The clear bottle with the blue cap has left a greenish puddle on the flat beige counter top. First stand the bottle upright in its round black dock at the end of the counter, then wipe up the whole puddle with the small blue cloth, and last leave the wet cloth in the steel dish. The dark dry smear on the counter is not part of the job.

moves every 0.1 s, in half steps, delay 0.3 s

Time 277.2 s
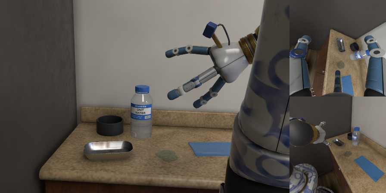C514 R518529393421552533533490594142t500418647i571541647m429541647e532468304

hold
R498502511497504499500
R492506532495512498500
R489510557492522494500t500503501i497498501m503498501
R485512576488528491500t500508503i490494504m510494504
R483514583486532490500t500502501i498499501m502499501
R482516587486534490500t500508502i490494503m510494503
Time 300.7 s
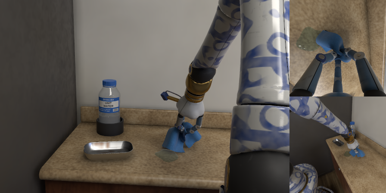C514 R533581456492589545578477559004t500497647i511507646m489507647e546475365

hold
hold
hold
hold
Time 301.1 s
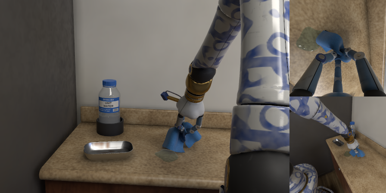C514 R533581456492589545578477559004t500497647i511507646m489507647e546475365

hold
hold
hold
hold
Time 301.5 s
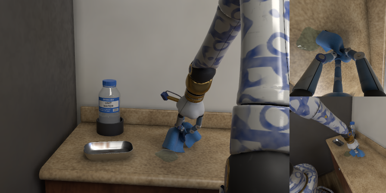C514 R533581456492589545578477559004t500497647i511507646m489507647e546475365

hold
hold
hold
hold
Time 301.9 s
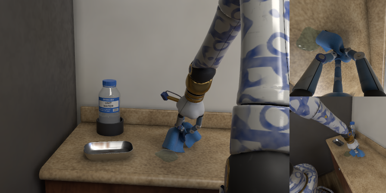C514 R533581456492589545578477559004t500497647i511507646m489507647e546475365

hold
hold
hold
hold
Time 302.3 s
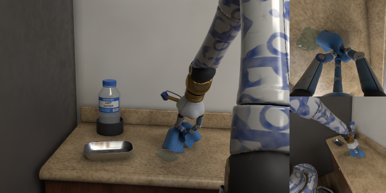C514 R533581456492589545578477559004t500497647i511507646m489507647e546475365

hold
hold
hold
hold
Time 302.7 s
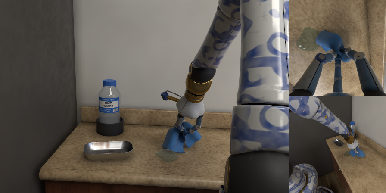C514 R533581456492589545578477559004t500497647i511507646m489507647e546475365

hold
hold
hold
hold
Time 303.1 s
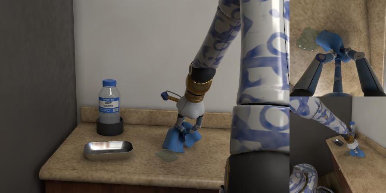C514 R533581456492589545578477559004t500497647i511507646m489507647e546475365

hold
hold
hold
hold
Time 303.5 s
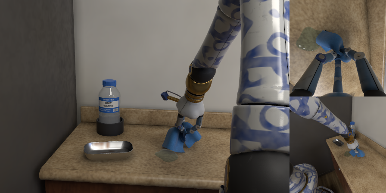C514 R533581456492589545578477559004t500497647i511507646m489507647e546475365

R487520500
R473544501
R460560502
R456564501
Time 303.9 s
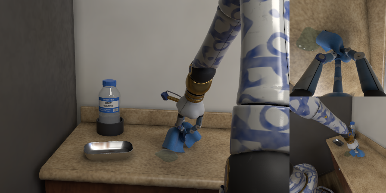C514 R532583456492589545578477559004t500497647i511507646m489507647e545475366

R449552499
R442534498
R438516486
R435508472
